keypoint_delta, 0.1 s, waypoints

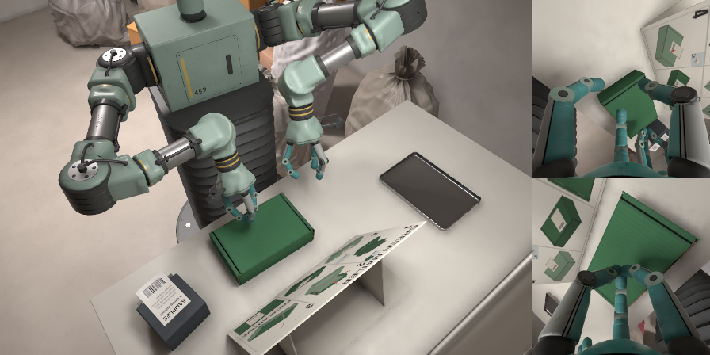R -85 814 530, 24 90 -37, -49 44 75, 0, tips 0 -7 147, 6 5 147, -8 4 147. L 73 784 649, 13 91 -40, 59 -40 -70, 56, tips 0 36 146, 31 -18 146, -32 -18 147. Base. Camera 937, -4 78 63, 100 5 0

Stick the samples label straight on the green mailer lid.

R481500490501498497497502504t500496499i502502499m499501499 L500500500502498496498502503t500500500i500500500m500500500 B500500500
